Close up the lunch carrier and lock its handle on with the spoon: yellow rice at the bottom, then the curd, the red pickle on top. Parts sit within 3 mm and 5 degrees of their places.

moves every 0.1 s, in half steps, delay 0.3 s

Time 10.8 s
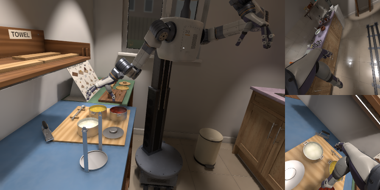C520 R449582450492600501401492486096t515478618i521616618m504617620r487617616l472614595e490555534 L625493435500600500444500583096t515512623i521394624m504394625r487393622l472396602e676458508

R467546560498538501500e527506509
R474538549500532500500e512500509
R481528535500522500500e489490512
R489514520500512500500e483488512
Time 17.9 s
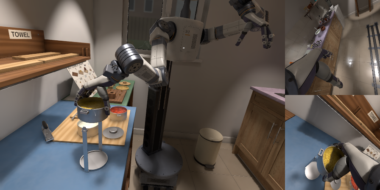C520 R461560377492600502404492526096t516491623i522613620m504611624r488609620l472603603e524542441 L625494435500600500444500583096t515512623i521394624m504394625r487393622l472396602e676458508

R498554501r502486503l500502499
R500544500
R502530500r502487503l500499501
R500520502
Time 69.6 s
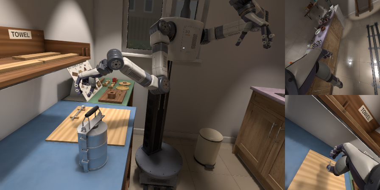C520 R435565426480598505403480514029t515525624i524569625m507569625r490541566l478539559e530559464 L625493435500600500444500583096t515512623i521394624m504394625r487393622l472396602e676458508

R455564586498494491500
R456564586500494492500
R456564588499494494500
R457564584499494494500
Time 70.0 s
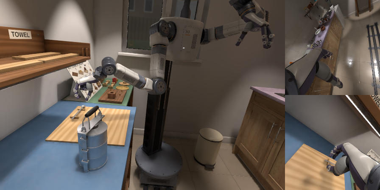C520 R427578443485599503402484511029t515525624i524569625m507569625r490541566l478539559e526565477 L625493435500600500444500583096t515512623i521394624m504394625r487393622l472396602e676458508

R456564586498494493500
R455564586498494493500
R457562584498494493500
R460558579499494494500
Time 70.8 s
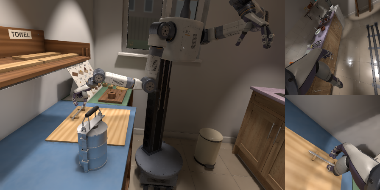C520 R410603476495600500400495502029t515525624i524569625m507569625r490541566l478539559e515568501 L625493435500600500444500583096t515512623i521394624m504394625r487393622l472396602e676458508

hold
hold
hold
R500516500t500504500i499496500m499496500
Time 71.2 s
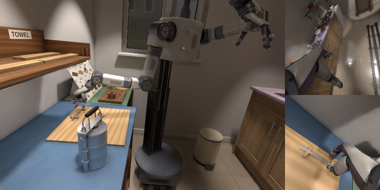C520 R407608483497600500400497501029t515525624i524569625m507569625r490541566l478539559e512568505 L625493435500600500444500583096t515512623i521394624m504394625r487393622l472396602e676458508

R500532500t500504499i499498499m499498499
R500540498t500503500i500497500m500496500
R500534498t500503500i500498500m500498500
R500520500t499501500
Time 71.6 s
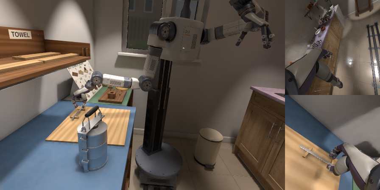C520 R407610483497600500400497501026t516526624i524567625m506567625r490541566l478539559e512568506 L625493435500600500444500583096t515512623i521394624m504394625r487393622l472396602e676458508

Rt500504499m500498499
Rt500499500m501500500
R500500500m500501500
Rt500498501m500501501
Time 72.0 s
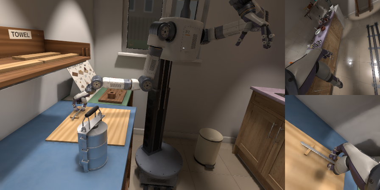C520 R407616483497600500400497501020t515530624i524564625m506565625r490541566l478539559e512568505 L625493435500600500444500583096t515512623i521394624m504394625r487393622l472396602e676458508

Rt500503500i500496500m500496500
Rt500504500m500495500
Rt500505500i500495500m500495500
Ri500495500m500495500
Rt500503500i500495500m500495500
Rt500504500i500495500m500495500
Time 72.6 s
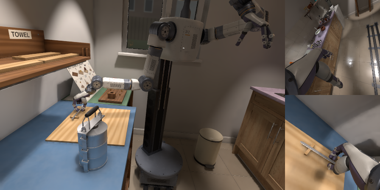C520 R407616483497600500400497501015t515531624i524561625m507562625r490541566l478539559e512568505 L625493435500600500444500583096t515512623i521394624m504394625r487393622l472396602e676458508

Ri500495500m500495500
Rt500501499i500499499m500499499
Rt500506498i499498499m499498498r500500499l501500499
Rt501511496i499496498m499496497r500500497l501500497
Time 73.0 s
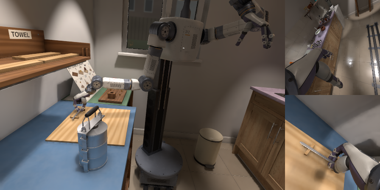C520 R407616483497600500400497501007t515534624i524556626m507556626r490541566l478539559e512568505 L625493435500600500444500583096t515512623i521394624m504394625r487393622l472396602e676458508

R499498494t501512496i499495498
R499496479502500500500m500495498r500500497
R499494469t501510497i499494498r500500497l500500498
R500496465l500500498
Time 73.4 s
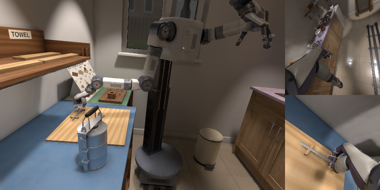C520 R407616483497600500400497501006t515535624i524556625m506556625r490541565l479539558e512568505 L625493435500600500444500583096t515512623i521394624m504394625r487393622l472396602e676458508

R500498473r500500497l500501498
R499500485r499500497l501501498
R501500496
Rr500501497l500501498
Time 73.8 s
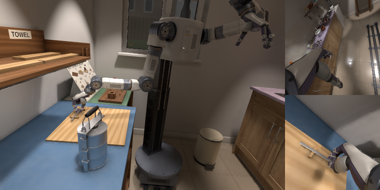C520 R406615478497600500400497501005t515536624i524555625m507556625r491540561l479539555e512568502 L625493435500600500444500583096t515512623i521394624m504394625r487393622l472396602e676458508

hold
Rt501508498i499496499m499496499
Rt500503499i500499499m500499499r500500501l500499501
Rt500499500i500501500m500501500
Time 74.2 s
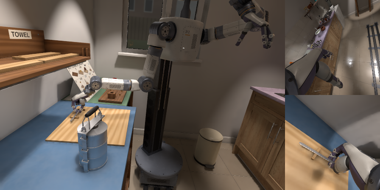C520 R406615477497600500400497501005t515536624i524555625m507556625r490541558l479541553e512568501 L625493435500600500444500583096t515512623i521394624m504394625r487393622l472396602e676458508

Rt500497500i500503500m500503500r500499501
Rt500495500i500505500m500505500
Rt500494500i500508500m500507500r499500503l501499502
Rt500497500i500506500r500500504l501498503
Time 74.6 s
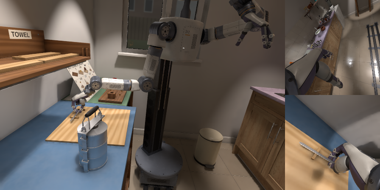C520 R407615476497600500400497501007t515535624i524556625m506556625r490541558l478540553e512568501 L625493435500600500444500583096t515512623i521394624m504394625r487393622l472396602e676458508

Rl500499505
R500500502r500500502
R501500515r500500502l500501503
R502502527r500500502
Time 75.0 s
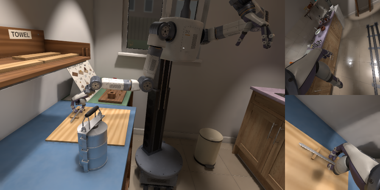C520 R407615477497600500400497501019t515529624i524563625m506563625r490540561l479539555e512568501 L625493435500600500444500583096t515512623i521394624m504394625r487393622l472396602e676458508

R502502533r500500502
R501500529r500500502
R502498519
hold
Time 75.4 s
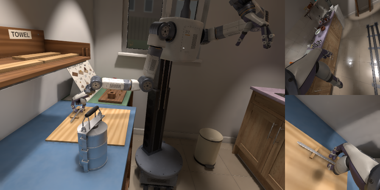C520 R407615479497600500400497501020t515529624i524564625m506564625r490540564l478539559e512568502 L625494435500600500444500583096t515512623i521394624m504394625r487393622l472396602e676458508

hold
hold
Rt500504500i499495500m500495500
hold
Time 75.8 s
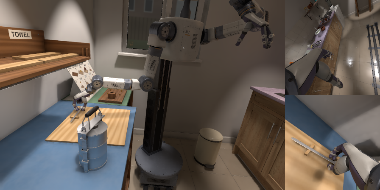C520 R407615483497600500400497501020t515529624i524564625m506564625r490540565l479539559e513568505 L625493435500600500444500583096t515512623i521394624m504394625r487393622l472396602e676458508

Rt500504500i500495500m500494500
Rt500504500i500495500m500494500
Ri500495500m500494500
Rt500503501i500494500m500494500
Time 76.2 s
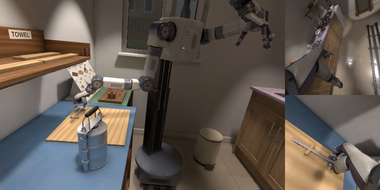C520 R407615483497600500400497501013t515533624i523560625m506560626r490540565l479539559e513568505 L625493435500600500444500583096t515512623i521394624m504394625r487393622l472396602e676458508

Rt500499500i500494500m500499499
Rt500505498i499498499m500497498
R500502500t501512496i498496498m499495497r500500498l500500498
Rt502518494i498495497m499493497r500500497
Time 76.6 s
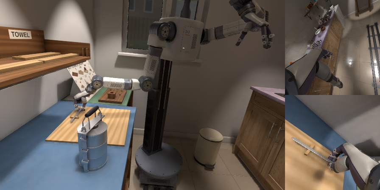C520 R407615483497600500400497501007t515534625i524555626m507555626r490540565l479539559e513568505 L625493435500600500444500583096t515512623i521394624m504394625r487393622l472396602e676458508

Ri499494497l501500497
Ri499492497m499492497r500500497
Rm499491496r500500497l501501498
Rl500500498
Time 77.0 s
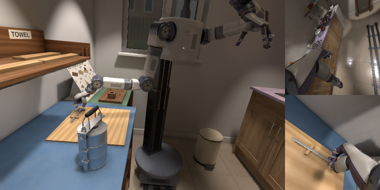C520 R407615483497600500400497501005t515535624i523555626m506555626r490540563l478539557e513568505 L625493435500600500444500583096t515512623i521394624m504394625r487393622l472396602e676458508

Rt501516495m500492496r500500497l500500498
R500498500
R502480499r499501497l500501498
R507458496
R530438485498502500500
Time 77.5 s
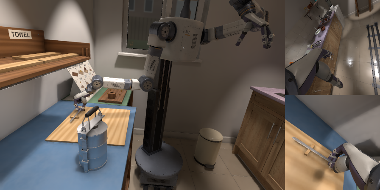C520 R407615483497600500400497501004t515535624i524554626m506554626r491540560l479540554e513568505 L625493435500600500444500583096t515512623i521394624m504394625r487393622l472396602e676458508

R558428473498504500500t501516494r500501499l500501498
R581426462498506500500
R593430457498508500500e578502449
R596436453498508500500r500502499e592492411
